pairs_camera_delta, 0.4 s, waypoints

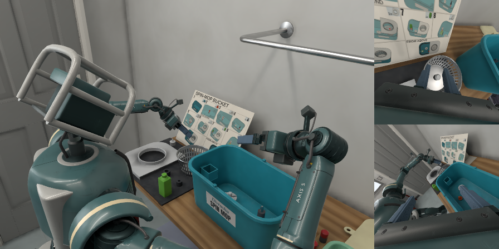R 195 55 761, -40 6 91, 90 23 38, 110. L 7 45 1338, 72 66 22, 9 22 -97, 31. Base. Camera 810, -2 -89 -45

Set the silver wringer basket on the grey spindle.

R: position x=+0 y=+0 z=+0 | L: position x=-3 y=+15 z=+28 rotation rx=-0.1 ry=-0.3 rz=-0.4
